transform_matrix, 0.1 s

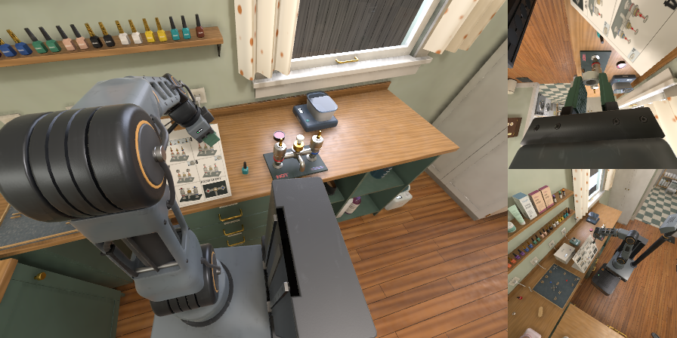R 26 -387 302, -39 -17 -91, 41 -91 -1, 23. Base. Head -95 52. Camera -67 91 739, -5 -61 -79, -100 9 0
matrix: 0.828 0.405 -0.387 0.026 0.370 -0.914 -0.166 -0.387 -0.421 -0.006 -0.907 0.302; gripper: 0.023
base: 0.000 0.000 0.000
head: -1.657 0.906

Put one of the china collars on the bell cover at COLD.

matrix: 0.828 0.405 -0.387 0.027 0.370 -0.914 -0.166 -0.387 -0.421 -0.006 -0.907 0.302; gripper: 0.000
base: -0.041 0.000 -0.001
head: -1.654 0.907
